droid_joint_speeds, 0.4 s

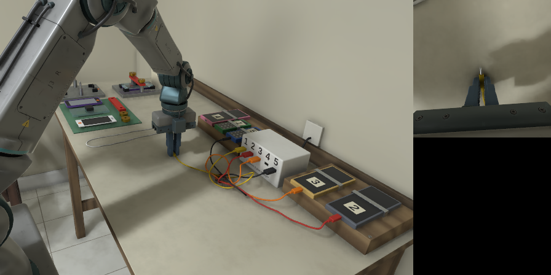R joints -7 32 19 100 -14 49 -47, 545 184 832, 1 0 -100, 98 -19 1, 8. Torso joints 401. Base. Camera 92 -486 1278, 58 68 -44, 78 -62 8

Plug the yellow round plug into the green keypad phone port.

[-0.01, -0.10, -0.01, -0.11, 0.07, 0.19, 0.12, 1.00, 0.000, 0.000, 0.000, 0.000]
